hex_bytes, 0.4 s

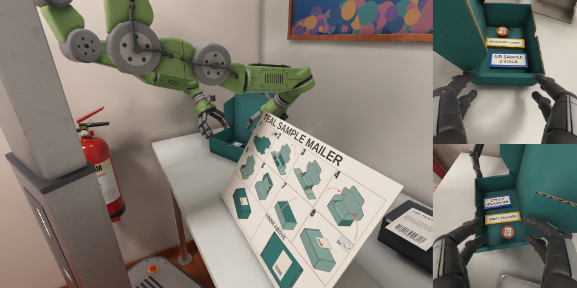R 142 351 884, -38 77 51, 80 0 60, 71, tips 19 -46 146, 18 41 146, -18 47 146, -18 -46 146. L -19 414 1046, 46 75 -47, -71 0 -70, 105, tips 19 60 147, 18 -61 147, -18 -60 147, -18 60 147. Base. Camera 490, -3 42 91, 100 7 0

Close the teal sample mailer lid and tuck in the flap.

9559A391D6808109C26968008008008008217FF8008008008008008008008008008008008004A7800800800800800800800800800800800800800800800
